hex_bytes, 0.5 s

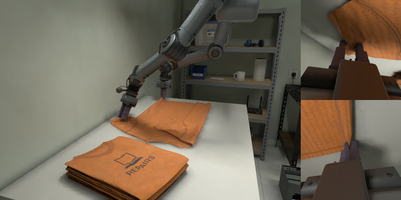R 92 425 1641, -5 100 1, -94 -5 33, 3. L -150 431 1236, -36 91 -22, 52 0 -86, 26. Base. Camera 459, 0 26 97, 100 -1 0

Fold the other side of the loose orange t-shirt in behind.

800800800800800800FBD7657EB70A7688CA67AA53800800800
